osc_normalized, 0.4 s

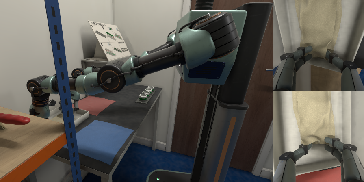R 717 -18 796, 30 23 -92, 95 -20 26, 30, tips 0 -24 146, 12 23 147, -12 23 147. L 740 172 801, 28 -5 -96, -94 21 -28, 30, tips 0 24 146, 12 -23 147, -12 -23 147. Base. Camera 233 691 1216, 11 -93 -34, -99 -13 3

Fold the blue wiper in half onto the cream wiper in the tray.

[-0.081, -0.050, 0.024, -0.036, 0.118, 0.035, 0.51, 0.000, 0.000, 0.000, 0.000, 0.000, 0.000, 0.000, 0.000, 0.000, -0.049, 0.014, 0.033, 0.026, 0.104, -0.001, 0.52, 0.000, 0.000, 0.000, 0.000, 0.000, 0.000, 0.000, 0.000, 0.000, 0.000, 0.000, 0.000]
